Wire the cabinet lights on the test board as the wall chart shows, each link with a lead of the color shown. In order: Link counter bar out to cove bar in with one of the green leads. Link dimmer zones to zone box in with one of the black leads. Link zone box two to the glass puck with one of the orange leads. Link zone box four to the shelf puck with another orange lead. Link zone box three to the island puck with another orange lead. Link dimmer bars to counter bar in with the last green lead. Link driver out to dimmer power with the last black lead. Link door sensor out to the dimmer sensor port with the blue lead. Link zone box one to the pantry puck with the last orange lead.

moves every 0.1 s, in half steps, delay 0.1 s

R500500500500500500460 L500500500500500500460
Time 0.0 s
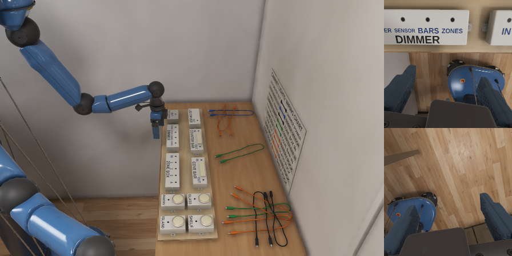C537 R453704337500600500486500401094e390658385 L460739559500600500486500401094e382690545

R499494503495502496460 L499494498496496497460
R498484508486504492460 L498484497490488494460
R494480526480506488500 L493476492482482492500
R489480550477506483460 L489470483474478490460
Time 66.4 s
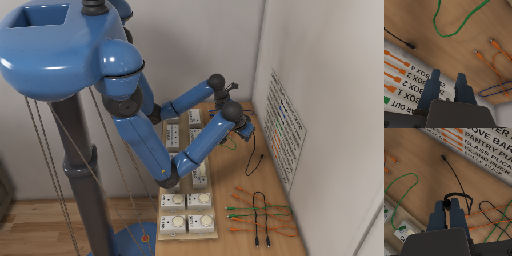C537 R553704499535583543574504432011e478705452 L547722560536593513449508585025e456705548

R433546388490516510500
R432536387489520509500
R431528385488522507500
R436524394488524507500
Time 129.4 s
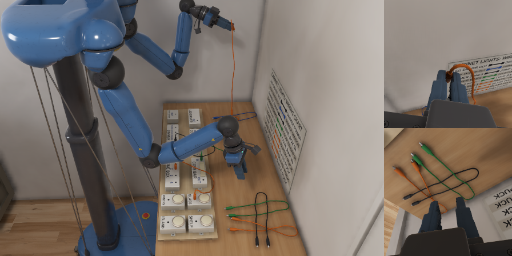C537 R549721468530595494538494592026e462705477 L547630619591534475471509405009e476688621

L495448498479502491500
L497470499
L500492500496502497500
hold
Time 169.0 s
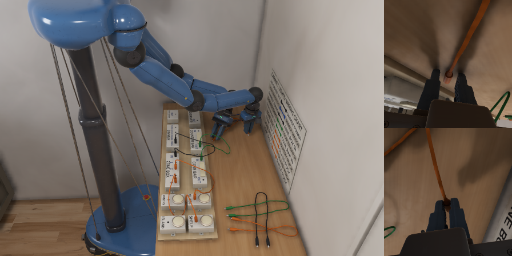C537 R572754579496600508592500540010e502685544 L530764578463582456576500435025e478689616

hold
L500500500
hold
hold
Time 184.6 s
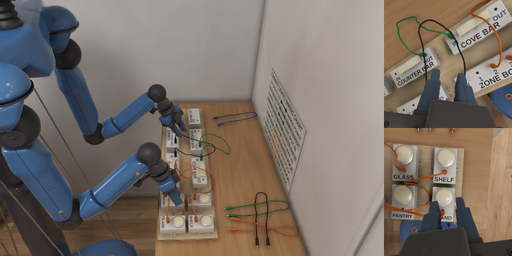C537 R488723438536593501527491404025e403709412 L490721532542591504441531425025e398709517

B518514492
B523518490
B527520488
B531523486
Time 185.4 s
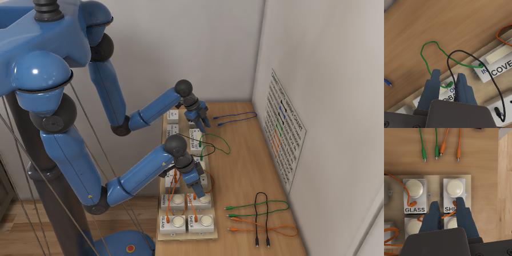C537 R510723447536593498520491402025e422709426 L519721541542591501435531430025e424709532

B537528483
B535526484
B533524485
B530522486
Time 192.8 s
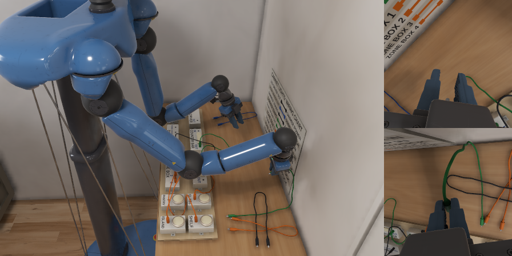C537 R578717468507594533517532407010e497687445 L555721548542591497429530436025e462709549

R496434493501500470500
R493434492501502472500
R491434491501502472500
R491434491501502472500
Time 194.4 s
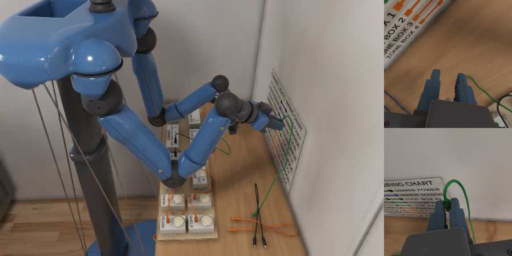C537 R573656462583549528527509404010e484696444 L555721548542591497429530436025e462709549

R499436498500506470500
R499438498501508470500
R500444500500506470500
R500452500500506475500
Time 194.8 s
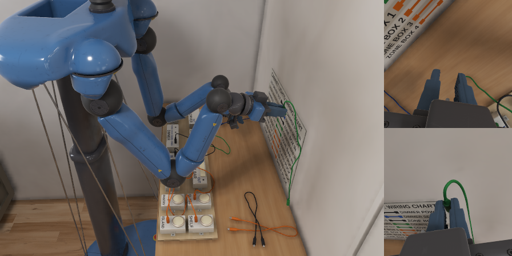C537 R573642462593529523523503403010e483697446 L555721548542591497429530436025e462709549

R500470500501504486500
hold
R500498500499500498500
hold
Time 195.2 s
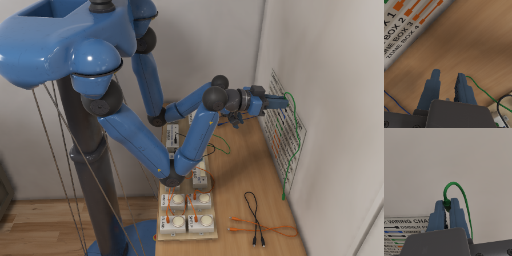C537 R573635462596517521521501402010e482697446 L555721548542591497429530436025e462709549

hold
hold
hold
hold
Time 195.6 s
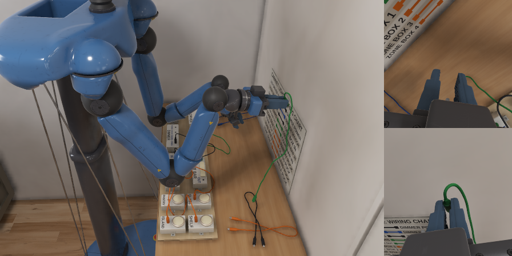C537 R573636462596517521521500402010e482698446 L555721548542591497429530436025e462709549

hold
hold
hold
hold
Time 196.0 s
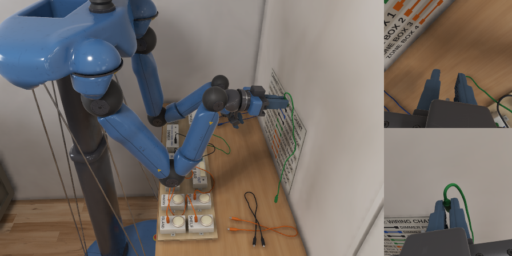C537 R573636462596517521521500402010e482698446 L555721548542591497429530436025e462709549

hold
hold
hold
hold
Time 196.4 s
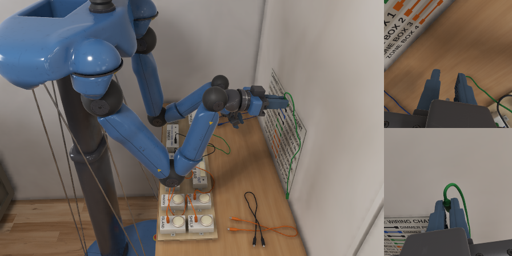C537 R573636462596517521521500402010e482698446 L555721548542591497429530436025e462709549

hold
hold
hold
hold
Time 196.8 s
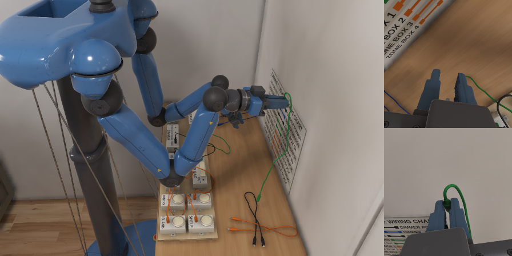C537 R573636462596517521521500402010e482698446 L555721548542591497429530436025e462709549

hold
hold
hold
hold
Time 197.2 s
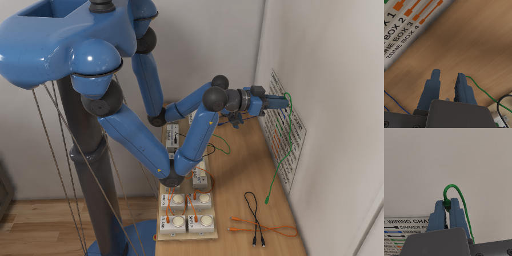C537 R573636462596517521521500402010e482698446 L555721548542591497429530436025e462709549

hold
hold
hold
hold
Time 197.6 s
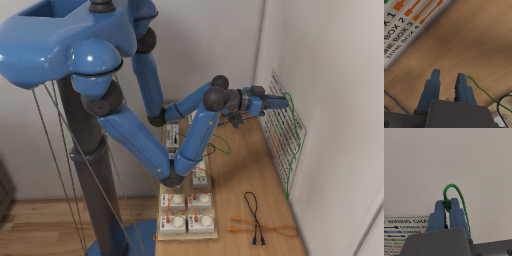C537 R573636462596517521521500402010e482698446 L555721548542591497429530436025e462709549

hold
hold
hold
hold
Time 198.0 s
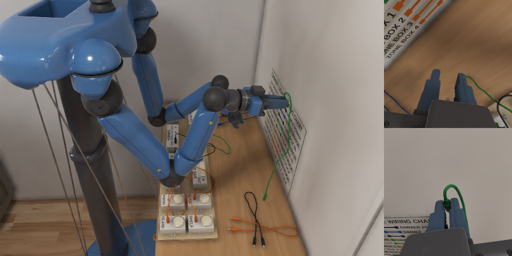C537 R573636462596517521521500402010e482698446 L555721548542591497429530436025e462709549

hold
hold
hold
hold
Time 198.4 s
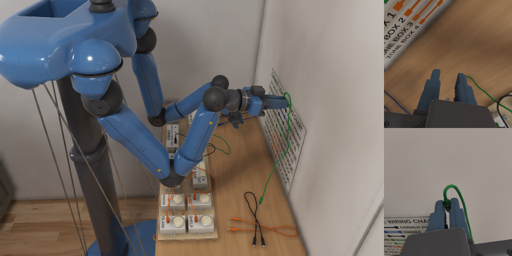C537 R573636462596517521521500402010e482698446 L555721548542591497429530436025e462709549

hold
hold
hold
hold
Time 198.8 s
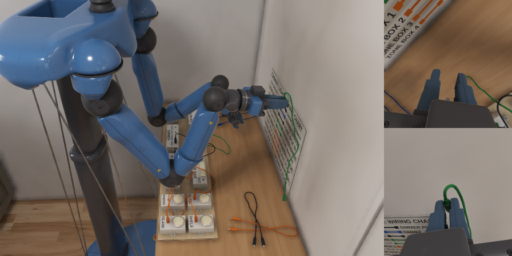C537 R573636462596517521521500402010e482698446 L555721548542591497429530436025e462709549

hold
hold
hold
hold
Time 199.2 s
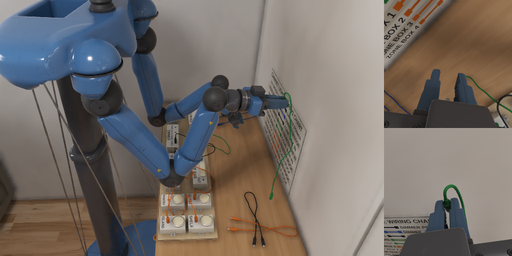C537 R573636462596517521521500402010e482698446 L555721548542591497429530436025e462709549

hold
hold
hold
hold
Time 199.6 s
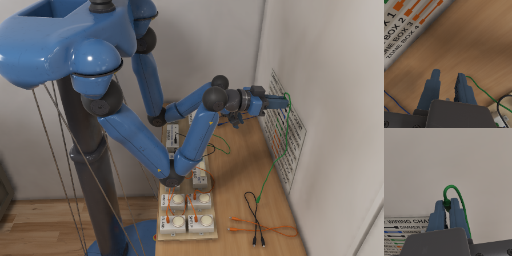C537 R573636462596517521521500402010e482698446 L555721548542591497429530436025e462709549

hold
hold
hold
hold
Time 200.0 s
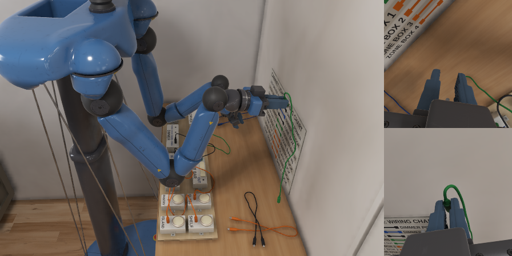C537 R573636462596517521521500402010e482698446 L555721548542591497429530436025e462709549

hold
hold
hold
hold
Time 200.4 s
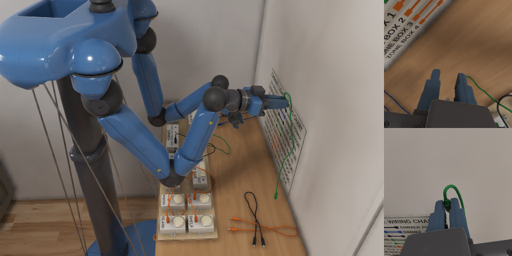C537 R573636462596517521521500402010e482698446 L555721548542591497429530436025e462709549

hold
R498500517499494503500
R495502537498488505500
R496504555497484506500
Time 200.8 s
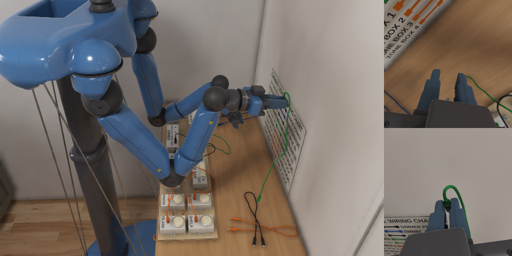C537 R573636462596518521522500402010e483697447 L555721548542591497429530436025e462709549

R498506567496480509500
R500510571495480512500
R501512572493478513500
R499516585492474514500
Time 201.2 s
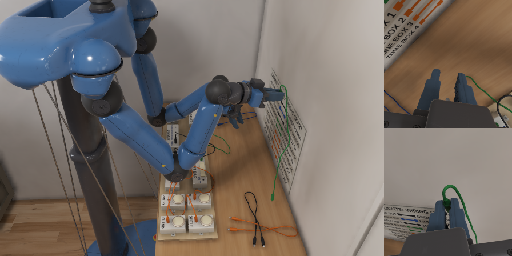C537 R573637477590525534536499407010e486695451 L555721548542591497429530436025e462709549

R494518597491470517500
R491518603489468517500
R487516601487468518500
R482512588488470516500
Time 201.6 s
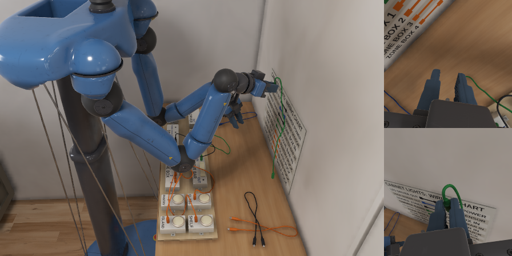C537 R572641498577538550555498417010e492690458 L555721548542591497429531436025e462709549

R477508574492474511500
R477508565493478508500
R479508562491480509500
R484510554492480511500
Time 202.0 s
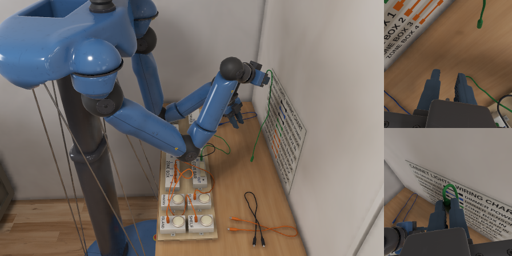C537 R568644515562549561571498429010e495685465 L555721548542591497429530436025e462709549

R489516545492484511500
R490544519490488510500
R487576493490492510500
R482602467491496512500
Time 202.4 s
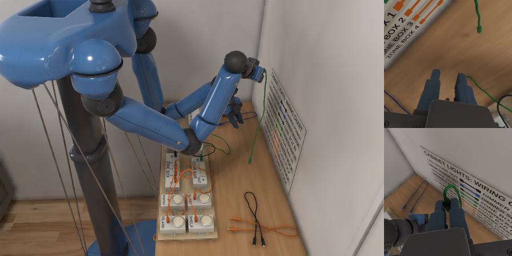C537 R565649525550559564579500439010e496682469 L555721548542591497429530436025e462709549

R474612448489496513500
R468614433488498511500
R463608425488500511500
R457602419488502511500
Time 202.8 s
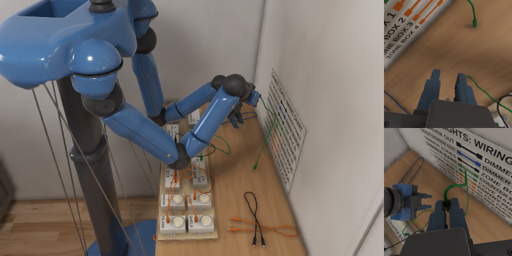C537 R559673514542568560581502441010e485694460 L555721548542591497429530436025e462709549

R456594412488502511500
R455586406489504513500
R451580399491508512500
R445570393490510510500
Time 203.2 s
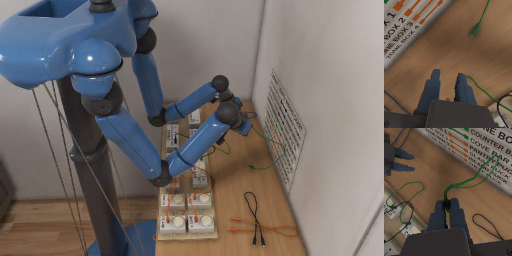C537 R550695495537576553579504439010e470703450 L555721548542591497429530436025e462709549

R443562390489514509500
R442554388490516508500
R441546386490518508500
R439536383490524506500
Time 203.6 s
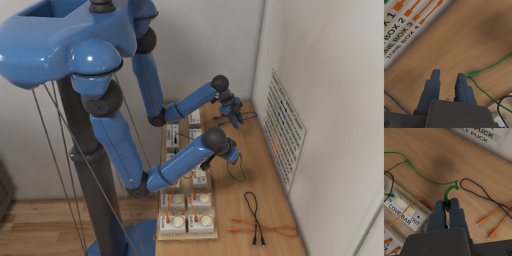C537 R537709471537582545573505431010e452709442 L555721548542591497429530436025e462709549

R437530382490526506500
R442526391489528504500
R454526409488526502500
R480534461
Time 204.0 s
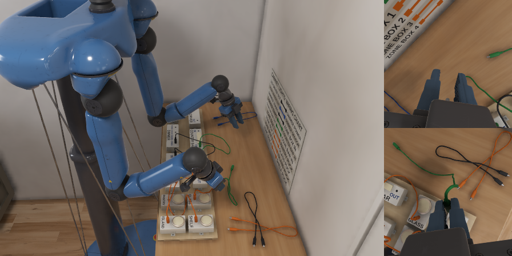C537 R524716445541586532558502419010e435710442 L555721548542591497429530436025e462709549

R505540509
R512528518500500500500
hold
hold
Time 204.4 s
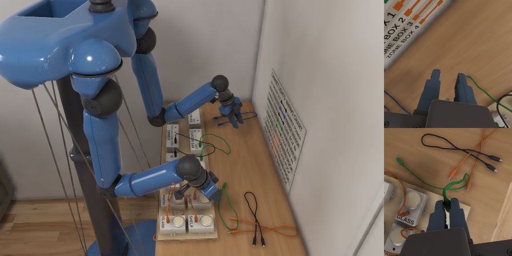C537 R522723442542587526553500416010e429710444 L555721548542591497429530436025e462709549

hold
hold
hold
R498498501
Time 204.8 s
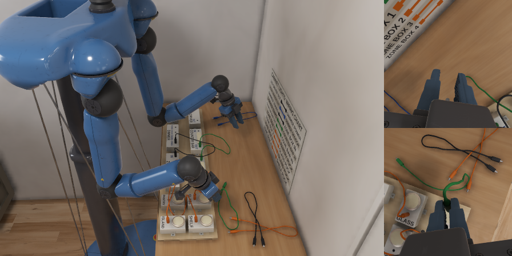C537 R522723442542587527553500415010e429710444 L555721548542591497429530436025e462709549

R497498499
hold
hold
hold
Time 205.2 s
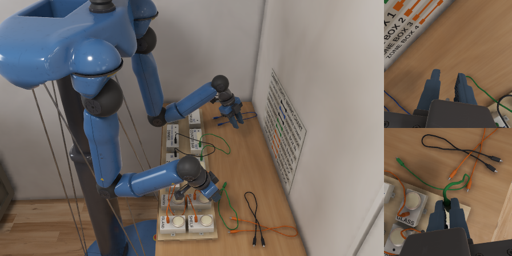C537 R522723442542587527553500416010e429709444 L555721548542591497429530436025e462709549

L496502489512506505500
L491510475525512509500
L482522446530522513500
L476532420532532517500
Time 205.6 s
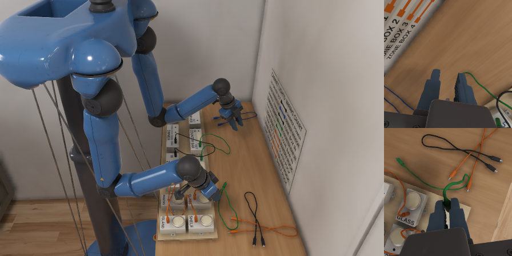C537 R522723442542587527553500415010e429709444 L553723544538592505424534445025e463709548

L474538404529538516500
L474540400527538515500
L473544403524538514500
L472548404524538514500
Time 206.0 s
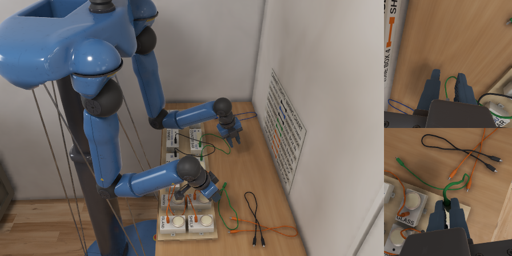C537 R522723442542587527553500415010e429709444 L548731523530594517408533477025e463709544

L468550406526538513500
L463554409528540514500
L460558415534538516500
L462562423541536516500
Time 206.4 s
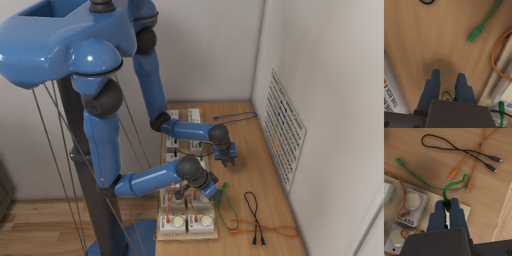C537 R522723442542587527553500415010e429709444 L540743502526592530404524512025e466708537

L472560442543532515500
L482554464542528513500
L491542484534520508500
L498528497525512504500
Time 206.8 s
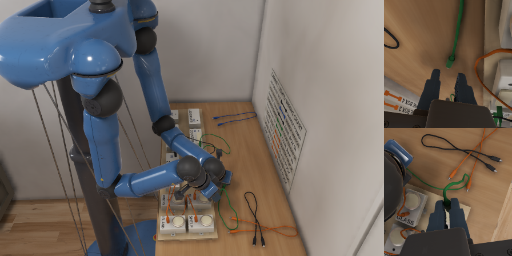C537 R522723442542587527553500415010e429709444 L535755492526582550407507537025e470705525

L501512502513506502500
hold
L498500501
hold
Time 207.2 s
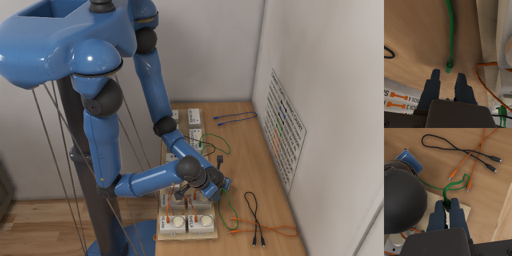C537 R522723442542587527553500416010e429709444 L535758491528576558410500543025e472703521

hold
hold
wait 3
L501508506501498502500
L505518513
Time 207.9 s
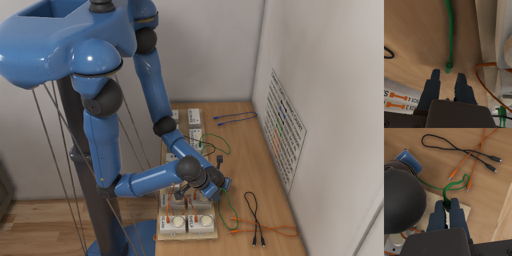C537 R522723442542587527553500415010e429709444 L535759491528576558409500542025e472703521

L507522517
L507522517498500501500
L505514513
L502508508
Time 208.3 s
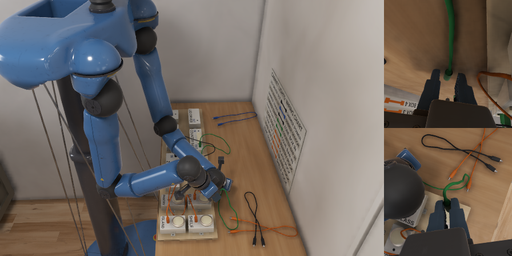C537 R522723442542587527553500416010e429709444 L536764495526577558409499542025e472703522

L502504503
L501502502500500500475
hold
L500500500
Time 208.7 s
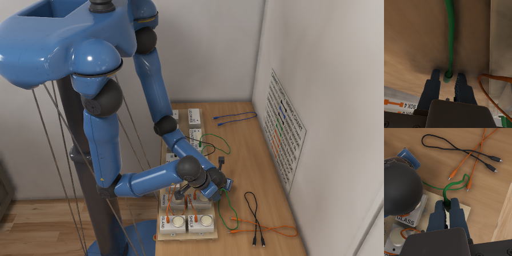C537 R522723442542587527553500415010e429709444 L536764496526577558409499542025e472703523

hold
hold
hold
hold
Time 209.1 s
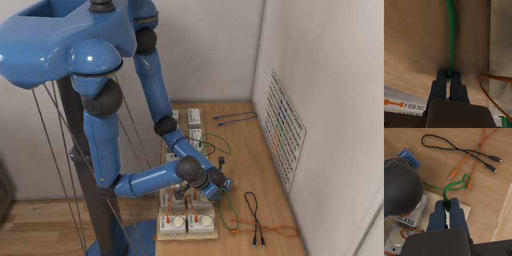C537 R522723442542587527553500415010e429709444 L537764496526577558409500542011e472703523

hold
hold
hold
R503478501500502496500 L504474500490488494500
R507456501501506490500 L512444498477476488500
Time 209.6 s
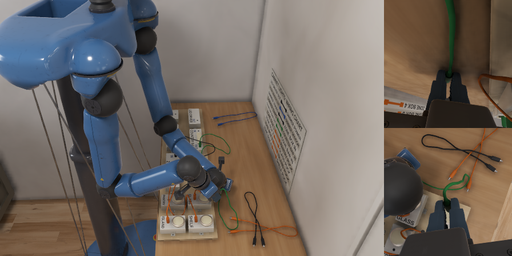C537 R522723442542587527553500415010e429709444 L537764496526577558409500541011e472703523

R523444501503508485500 L527420494464468481500
R544440501503508480500 L542408493454464475500
R565442503503510477500 L560402492448466472500
R579450502505512476500 L570402491442470470500
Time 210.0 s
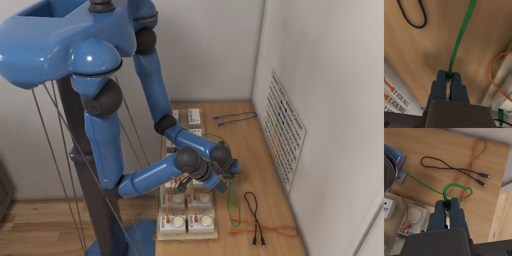C537 R529710442554580525548495412010e433710443 L544745494527588539404524513011e472705527

R586462503506512478500 L576406492440474469500
R591472502507512480500 L576408497440478469500
R591480504506512483500 L571412500440480469500
R591486504506512485500 L568416503438480470500
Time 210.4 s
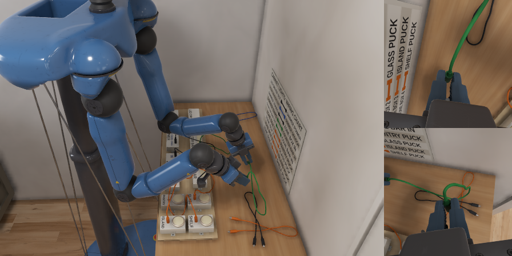C537 R549703443568569523539493408010e444710441 L560725493544590503412543479011e475705532

R594494505507514484500 L566424504434482472500
R596498504507514484500 L565432505434482475500
R594502505507514487500 L560446505432482481500
R591506502507516487500 L553458505432482485500
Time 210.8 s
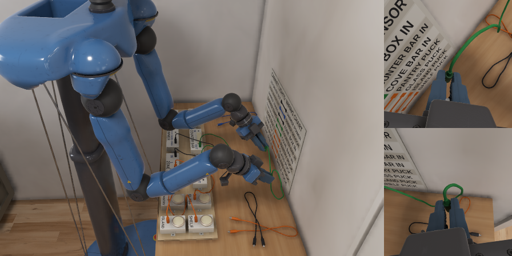C537 R570701444577560519528494404010e455708440 L575708494562572470427540445011e475706538

R577508503508516486500 L536474507439484493500
R558508502508516486500 L520488507448488497500
R530504500504512491500 L506496503470494499500
R506502499 L498498501490498499500
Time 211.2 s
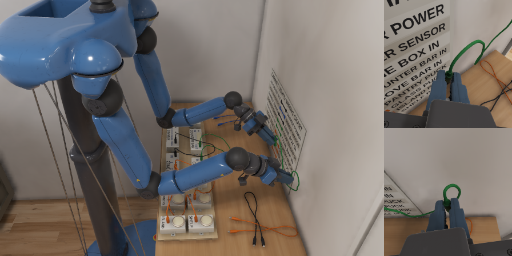C537 R586703445584552513517498401010e463706440 L582704495569552450435515425011e472707543

hold
L499500498
R500500500
hold
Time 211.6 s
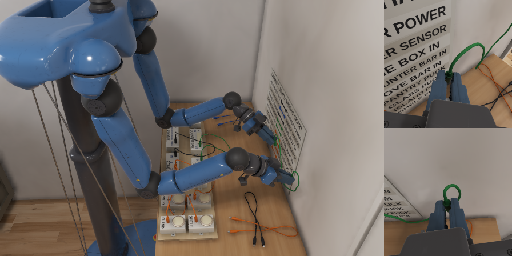C537 R586703444585551512516498401010e463706441 L582703495570551450436514425011e471708544

hold
R501500502
R500500500
hold
